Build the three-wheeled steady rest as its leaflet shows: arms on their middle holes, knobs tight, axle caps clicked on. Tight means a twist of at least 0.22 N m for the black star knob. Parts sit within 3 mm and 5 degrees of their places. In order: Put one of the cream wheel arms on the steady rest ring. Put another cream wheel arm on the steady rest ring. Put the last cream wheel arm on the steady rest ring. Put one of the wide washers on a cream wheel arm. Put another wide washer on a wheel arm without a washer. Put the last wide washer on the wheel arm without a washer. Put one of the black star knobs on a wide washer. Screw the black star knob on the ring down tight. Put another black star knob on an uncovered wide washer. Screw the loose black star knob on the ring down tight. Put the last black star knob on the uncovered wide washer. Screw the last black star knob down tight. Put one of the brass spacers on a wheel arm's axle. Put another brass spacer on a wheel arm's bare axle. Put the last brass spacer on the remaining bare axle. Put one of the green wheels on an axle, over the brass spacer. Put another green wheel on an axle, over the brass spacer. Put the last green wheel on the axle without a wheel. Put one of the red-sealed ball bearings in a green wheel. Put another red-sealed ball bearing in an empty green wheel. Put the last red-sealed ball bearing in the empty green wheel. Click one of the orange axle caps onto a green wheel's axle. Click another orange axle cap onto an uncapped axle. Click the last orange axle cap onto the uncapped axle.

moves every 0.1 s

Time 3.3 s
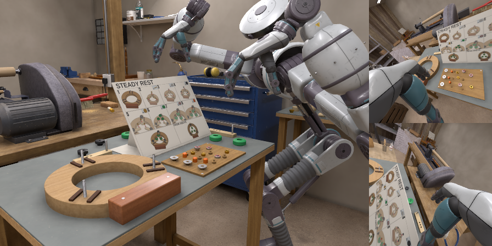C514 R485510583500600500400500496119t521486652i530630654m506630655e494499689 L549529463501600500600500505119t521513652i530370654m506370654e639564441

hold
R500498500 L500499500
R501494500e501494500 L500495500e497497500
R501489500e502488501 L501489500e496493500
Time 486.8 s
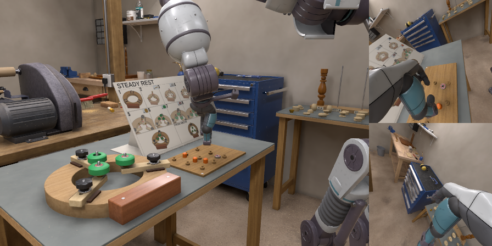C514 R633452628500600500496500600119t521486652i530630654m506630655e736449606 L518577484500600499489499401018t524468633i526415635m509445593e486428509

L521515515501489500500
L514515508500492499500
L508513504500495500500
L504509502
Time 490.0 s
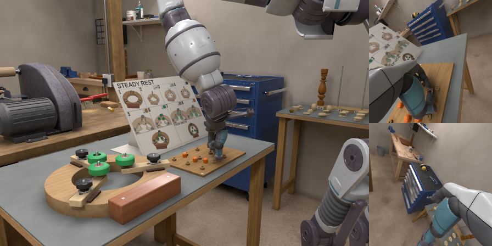C514 R633452628500600500496500600119t521486652i530630654m506630655e736448606 L527592489500600500505500400008t524463633i527424635m509445593e481441499

Lt500498500i500505500
Lt500497500i500505500
Lt500501500i500500501
Lt500499499i500501499m500500499
Lt500497499i500503498m500501496
Lt500497499
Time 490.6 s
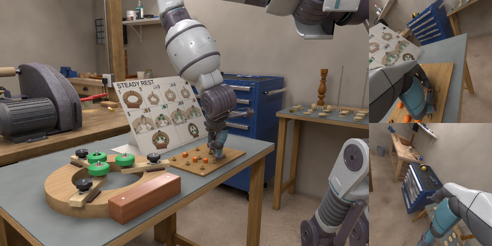C514 R633452628500600500496500600119t521486652i530630654m506630655e736448606 L527592489500600500505500400006t524463633i527426635m509445592e481441499

Lt500496499i501504499m500500496
Lm500500496
Lm500500496
Lm500500496
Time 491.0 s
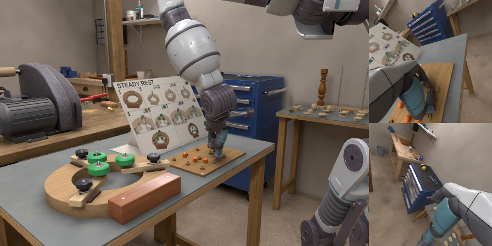C514 R633452628500600500496500600119t521486652i530630654m506630655e736448606 L527592489500600500505500400005t524462633i527427636m509446586e481441499

hold
L500499500m500500497
L500498500
L500495500m500499498
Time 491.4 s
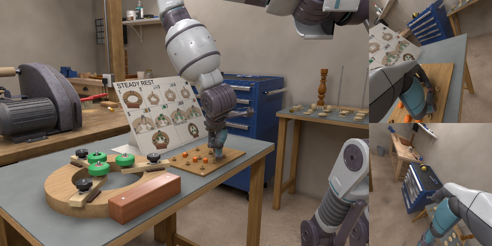C514 R633452628500600500496500600119t521486652i530630654m506630655e736448606 L527591489500600500505500400005t524462633i527427636m509446582e481441499

L500492500
L500488500
L498484499
L490482496500501500500
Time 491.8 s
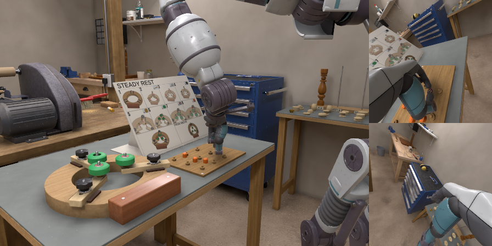C514 R633452628500600500496500600119t521486652i530630654m506630655e736448606 L527586489500600499505499400006t524462633i527427636m509445581e482436502

L481483493501503500500
L471484488500507499500
L463485485500511499500
L456486482500515500500
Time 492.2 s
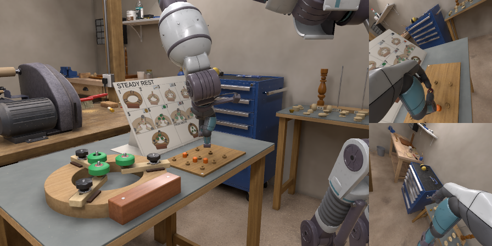C514 R633452628500600500496500600119t521486652i530630654m506630655e736448606 L515579485500600500495500400006t524462633i527427636m509445581e486428508

L452487480500517500500
L449487478500518500500e503497513
L449488477500518500500
L450489476499519500500
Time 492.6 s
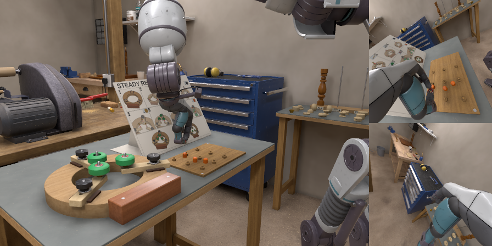C514 R633452628500600500496500600119t521486652i530630654m506630655e736448606 L497574477500600500473500404006t524462633i527427636m509445581e487427512

L450490476499519500500
L450490476500519500500
L450491476500519501500
L450491475500519501500e494517494
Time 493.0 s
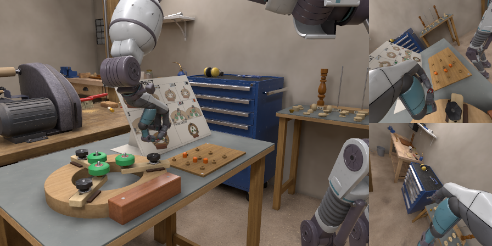C514 R633452628500600500496500600119t521486652i530630654m506630655e736448606 L473569466501600500444501417006t524462633i527427636m509445581e485431510

L451491475499518501500
L451491475499517501500
L451492475500517501500
L454493477500515501500
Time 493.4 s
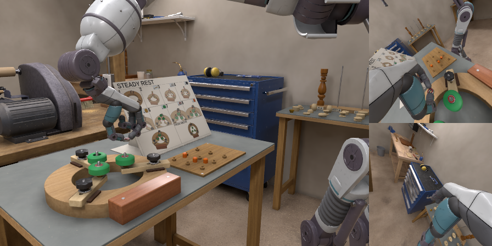C514 R633452628500600500496500600119t521486652i530630654m506630655e736448606 L452565455501600500424501435006t524462633i527427636m509445581e482439505

L459496480500512501500
L467501483500508501500
L475505487500505501500
L485508492
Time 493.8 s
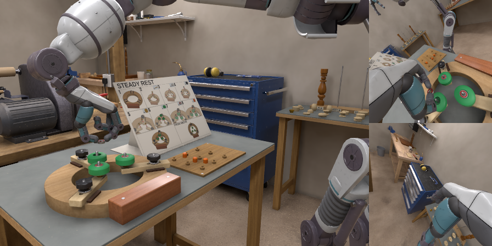C514 R632452628500600500496500600119t521486652i530630654m506630655e736448606 L438565448501600500417501445006t524462633i527427636m509445581e480448496

L492509496
L497507499t501496499
L499504500t501497499i500502499m500500501
Lm500500502
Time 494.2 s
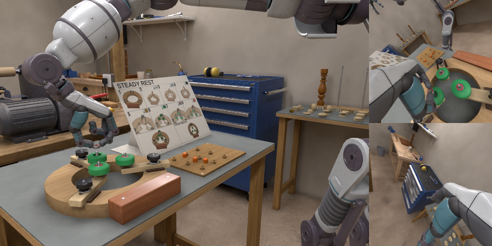C514 R633452628500600500496500600119t521486652i530630654m506630655e736448606 L435568447500600500416500446006t524462634i527427636m509445581e479451493

L500501500m500501503
hold
hold
hold
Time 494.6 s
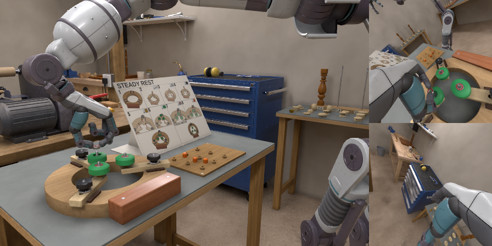C514 R633452628500600500496500600119t521486652i530630654m506630655e736448606 L435568447500600500416500446005t525462633i527427636m509446584e479451493

L500502500
L500504500
L501505500
L500504500
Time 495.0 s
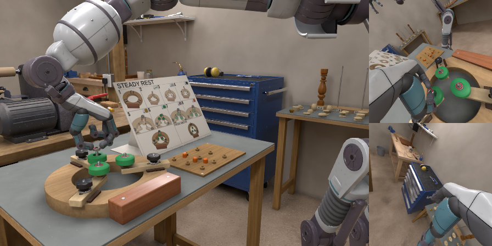C514 R633452628500600500496500600119t521486652i530630654m506630655e736448606 L435569447500600500416500446005t525462633i527427636m509446584e479451493

L500504500
L500504500
L501504500
L500503500
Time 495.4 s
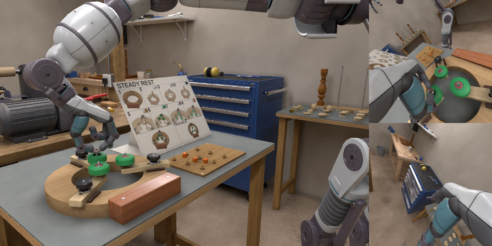C514 R633452628500600500496500600119t521486652i530630654m506630655e736448606 L435571447500600500416500446005t525462633i527427636m509446584e479452492

L500502500
hold
hold
hold
L500503500
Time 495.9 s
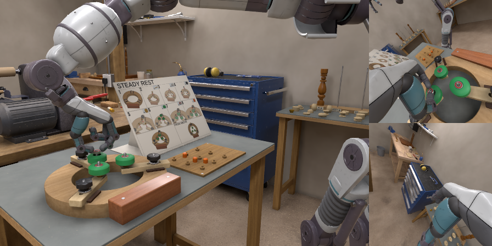C514 R633452628500600500496500600119t521486652i530630654m506630655e736448606 L435572447500600500416500446005t525462633i527427636m509446584e479453492

L500506500
L500506500
L500504500
hold
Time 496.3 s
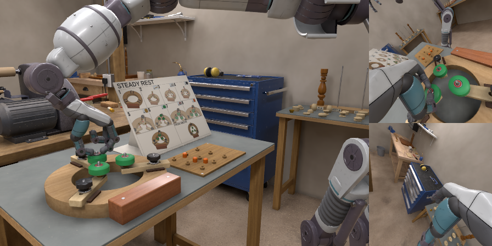C514 R633452628500600500496500600119t521486652i530630654m506630655e736448606 L435574447500600500416500446005t525462634i527427636m509446584e479454491

L500501500
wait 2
Lt500498499m500500501
Lt500499500i500501500m500500501
Lt500501500i500499500m500500499
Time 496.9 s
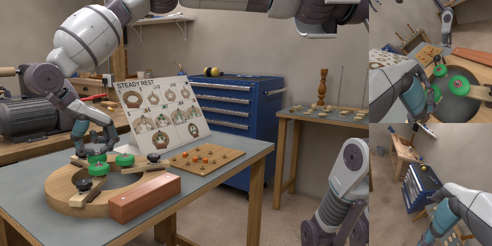C514 R633452628500600500496500600119t521486652i530630654m506630655e736448606 L435574447500600500416500446005t525462633i527427636m509446585e479454491

Lm500500499
Lt500502500i500498500
hold
Lt500504500i499496500
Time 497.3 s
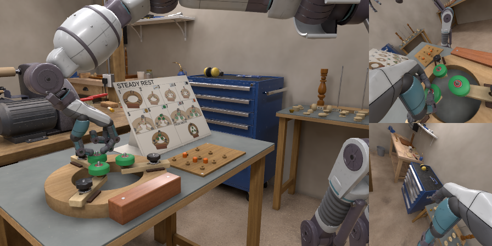C514 R633452628500600500496500600119t521486652i530630654m506630655e736448606 L435574447500600500416500446007t524464633i527426635m509446584e479454491

Lt500508500i498490500m500500503
Lt500507500i498489500m500500506
Lt500503500i499490500m500500507
L500500500t500498500i500497500m500500506
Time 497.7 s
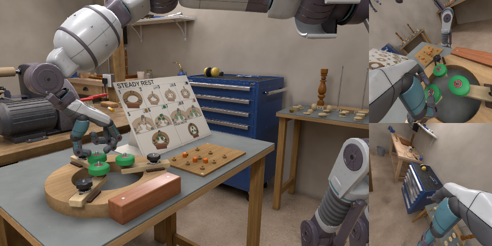C514 R633452628500600500496500600119t521486652i530630654m506630655e736448606 L435574447500600500416500446019t524471633i525415635m509446589e479454491

L500497500t500499500i500502500
L500493500t500498499i501506499m500500499
L503489502t500498500i500502500m500500501
L508487504t500498500
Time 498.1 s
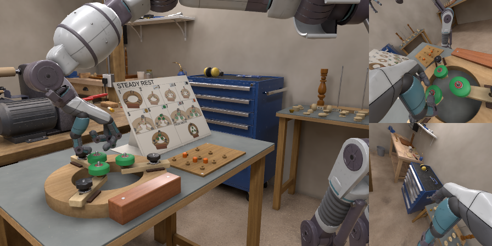C514 R632452628500600500496500600119t521486652i530630654m506630655e736448606 L435572447500600500416500446016t524469633i526418635m509446591e479452492

L516487509500499500500t500497500i500501500m500500499
L524490513500498500500t500499500i500501500m500499500
L532493516500496499500e506478525
L539496518500495499500e507477525
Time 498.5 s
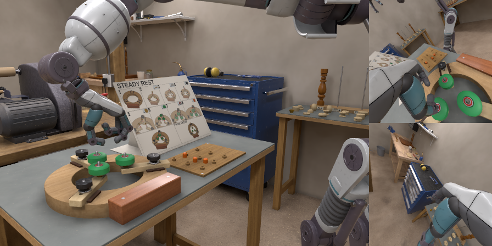C514 R633452628500600500496500600119t521486652i530630654m506630655e736448606 L445567452499600500418500443014t525466633i526418635m509446592e481443501

L545498518500494499500m500500501e508477525
L549499518500494499500
L551501515500494499500
L552503514500493499500
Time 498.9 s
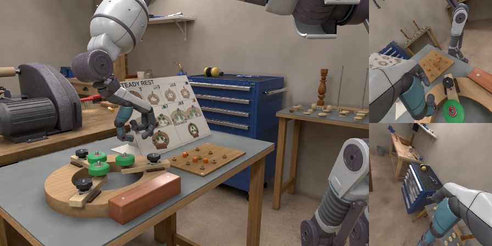C514 R633452628500600500496500600119t521486652i530630654m506630655e736448606 L462567458499600500422499437014t524466633i526418635m509446593e485433510

L552504513500493499500
L551505513500493499500e505490510
L551507514500494499500
L550510515500494499500
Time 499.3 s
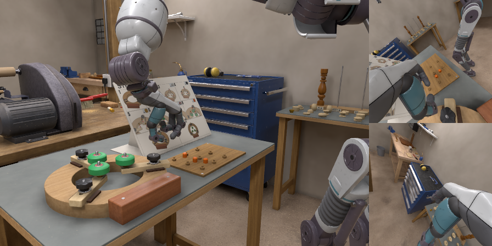C514 R633452628500600500496500600119t521486652i530630654m506630655e736448606 L487569464499600499430499429014t524466633i526418635m509446593e487428514

L549512518501494499500
L547513520501494499500
L542515520500494499500e499502498
L535517519500495499500
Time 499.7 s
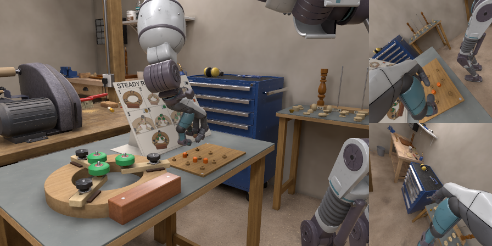C514 R633452628500600500496500600119t521486652i530630654m506630655e736448606 L507575472499600500437500423014t524466633i526418635m509446593e487426514

L526517515500497499500
L518517511500498499500
L510514507
L504511503
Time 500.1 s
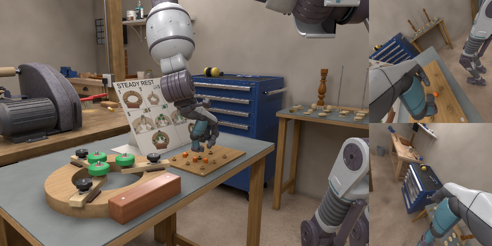C514 R633452628500600500496500600119t521486652i530630654m506630655e736448606 L515582477500600500439500420014t524466633i526418635m509446593e486429511

L502507501
L501504500
L500502500
hold
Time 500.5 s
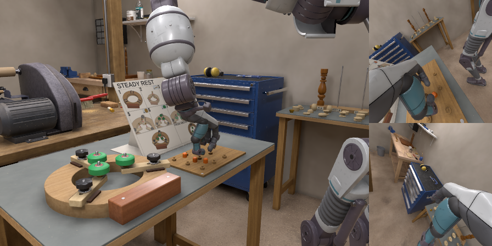C514 R633452628500600500496500600119t521486652i530630654m506630655e736448606 L516584477500600500439500421014t524466633i526418635m509446593e485431509

hold
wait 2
L500504500
L500509501
L500512501
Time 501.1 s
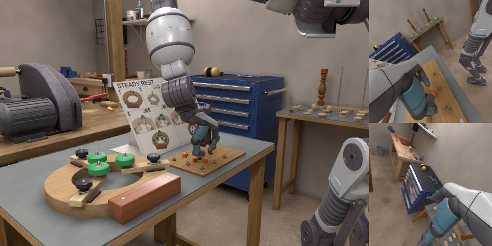C514 R633452628500600500496500600119t521486652i530630654m506630655e736448606 L516585477500600500439500421014t524466633i526418635m509446593e484432508

L500511500
L500510500
L500509501
L500507501
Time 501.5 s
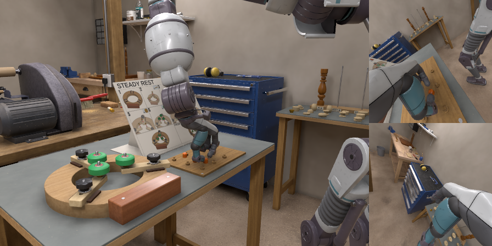C514 R632452628500600500496500600119t521486652i530630654m506630655e736448606 L516590478500600500439500421014t524466633i526418635m509446593e483435506

L500504500
L500502499
L500502500
L500501500
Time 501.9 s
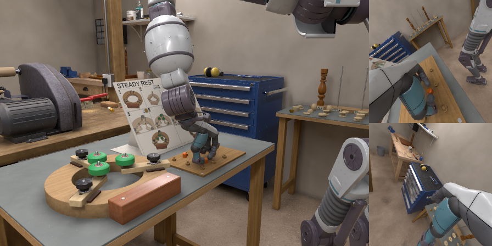C514 R633452628500600500496500600119t521486652i530630654m506630655e736448606 L516592478500600500439500421014t524466633i526418635m509446593e483436505

hold
Lt500498500i500501500
Lt500495500i501504500
hold
Li501504500
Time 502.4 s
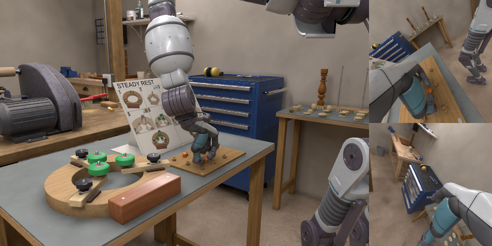C514 R633452628500600500496500600119t521486652i530630654m506630655e736448606 L516592478500600500439500421009t524463633i527421635m509446593e483436505

Li500504501
Lt500499500i500504501
Lt500498500i500505500
Lt500497500i501505500
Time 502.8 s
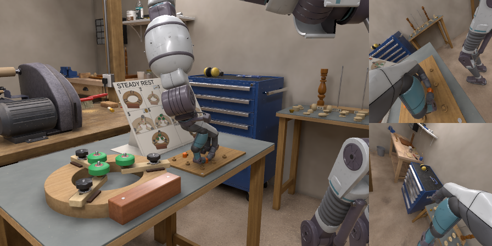C514 R633452628500600500496500600119t521486652i530630654m506630655e736448606 L516592478500600500439500421004t525461633i527426636m509446593e483436505

Lt500496500i501505500
Lt500499499i500501499m500500499
Lt500498498i500502497m500500496
hold
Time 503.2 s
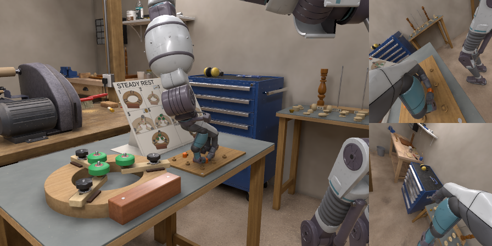C514 R633452628500600500496500600119t521486652i530630654m506630655e736448606 L516592478500600500439500421003t524460634i527427636m509445592e483436505

Lt500496499i500504499m500500496
Lm500500496
Lm500500496
Lm500500496
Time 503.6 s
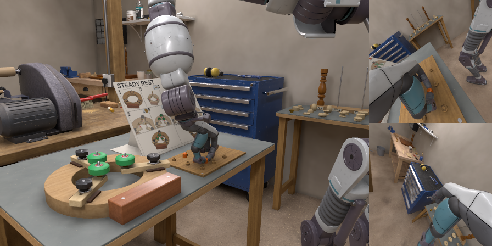C514 R633452628500600500496500600119t521486652i530630654m506630655e736448606 L516592478500600500439500421002t524460633i527428636m509445586e483436505

hold
Li501504498m500500496
L500499500
L500497500
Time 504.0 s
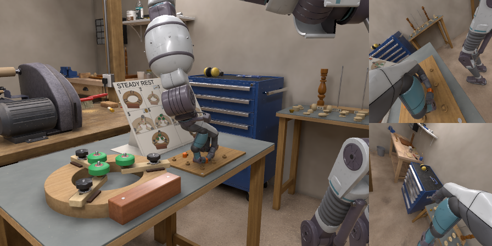C514 R633452628500600500496500600119t521486652i530630654m506630655e736448606 L516591478500600500439500421002t524460633i527428636m509445582e483436505

L500495500
L500492500
L500489500
L499485500
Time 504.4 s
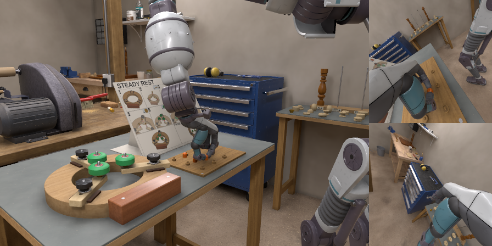C514 R633452628500600500496500600119t521486652i530630654m506630655e736448606 L516588478500600500439500421002t524460633i527428636m509445581e484434507

L493482497
L486480493500502500500
L477481488500506500500e506492515
L469482484500509500500
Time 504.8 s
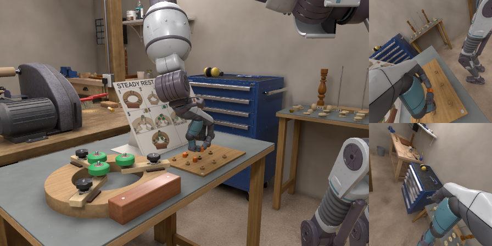C514 R633452628500600500496500600119t521486652i530630654m506630655e736448606 L512581476500600500438500422002t524460633i527428636m509445581e486428511

L462483479500512500500
L458482477500515500500
L457484473500516500500
L458484472500517500500
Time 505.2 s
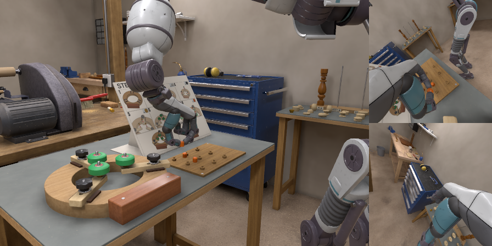C514 R633452628500600500496500600119t521486652i530630654m506630655e736448606 L494573466500600500422500437002t524460633i527428636m509445581e487428514

L458485471499517500500t501496498m500499500e497510501
L457487472499517500500
L456488472499517501500
L457489473500517501500
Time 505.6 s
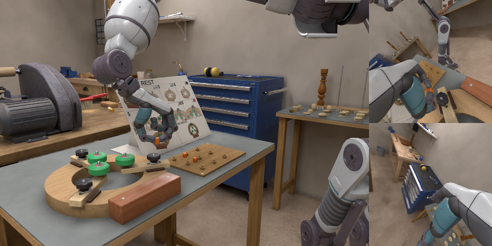C514 R633452628500600500496500600119t521486652i530630654m506630655e736448606 L478567456501600500411501455003t524460633i527428636m509445581e486432514

L459491476500515501500
L463495479499512500500
L470501483499509501500
L478507488500506501500
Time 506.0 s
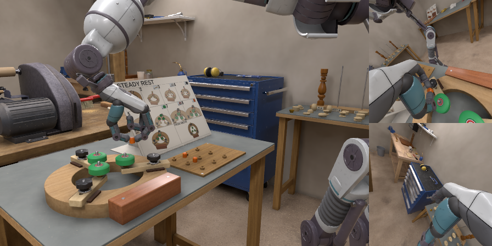C514 R633452628500600500496500600119t521486652i530630654m506630655e736448606 L460564445501600500403501475003t524460633i527428636m509444581e483437509

L487509493
L493509497
L497507499
L500505500
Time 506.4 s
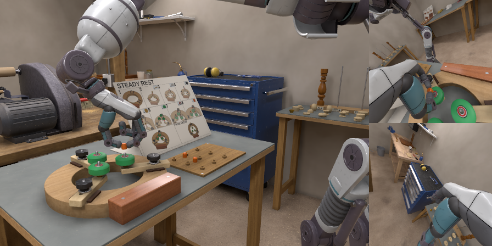C514 R632452628500600500496500600119t521486652i530630654m506630655e736448606 L456568443500600500403500478003t524460633i527428636m509444581e482440505

hold
hold
hold
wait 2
L499502500
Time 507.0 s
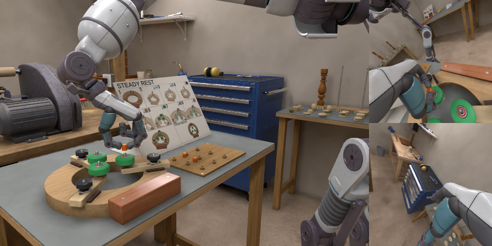C514 R633452628500600500496500600119t521486652i530630654m506630655e736448606 L456568443500600500403500478003t524460633i527428636m509444581e482440505

L499504501
L499504501
L499504500
L500503499
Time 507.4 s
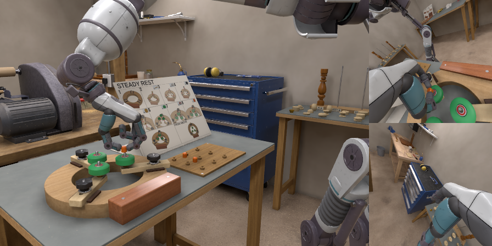C514 R633452628500600500496500600119t521486652i530630654m506630655e736448606 L455570443500600500403500478003t524460633i527428636m509444581e482441504

L500503500
L500503500e500503502
L500503500
L500502500
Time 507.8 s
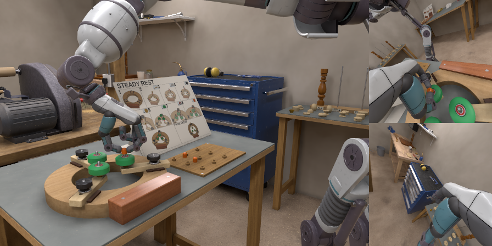C514 R633452628500600500496500600119t521486652i530630654m506630655e736448606 L456571443500600500403500478003t524459633i527428636m509444581e482443504

hold
hold
L500503500t502494498i501505498
L500505500t502491497i501508497m500500499
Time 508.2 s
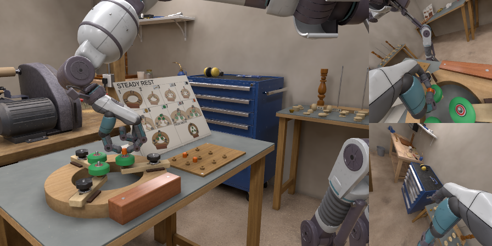C514 R633452628500600500496500600119t521486652i530630654m506630655e736448606 L456571443500600500403500478003t525459633i527428635m509444581e482443504

L499506500i501508496
L499505500i501509496m500500498
L500503500
L500504500
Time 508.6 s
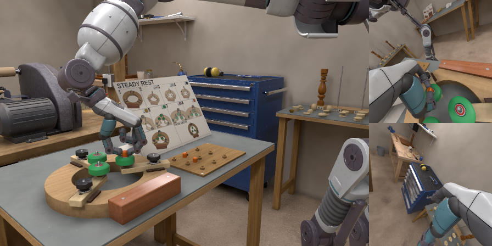C514 R633452628500600500496500600119t521486652i530630654m506630655e736448606 L456573443500600500403500478002t525458633i527428636m509444579e481443503

hold
L499502500
L499501500
L499499500
L499497500
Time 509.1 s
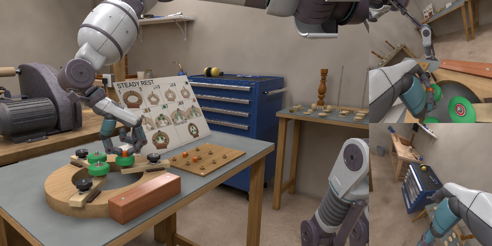C514 R633452628500600500496500600119t521486652i530630654m506630655e736448606 L456573443500600500403500478002t525458633i527428636m509444579e481443504

L499496500
L499496500
L499496500
hold
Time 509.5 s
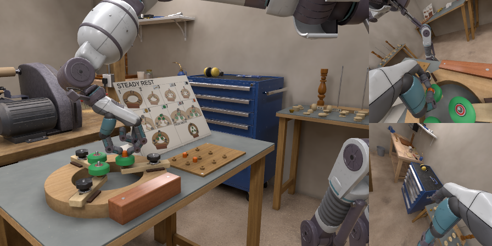C514 R633452628500600500496500600119t521486652i530630654m506630655e736448606 L456572443500600500403500478001t526457633i527427637m509444579e481443504

L500497500
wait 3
Lt500497498i501505497
Lt500500499i500500501
Lt500501500i500499500
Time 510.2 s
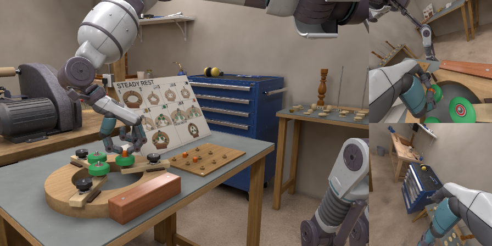C514 R633452628500600500496500600119t521486652i530630654m506630655e736448606 L456572443500600500403500478001t526457633i527428637m509444579e482442504

Lt500501500i500499500
Lt500502500i500499499
Lt500502500i500499499
Lt500505500i499495499m500500501
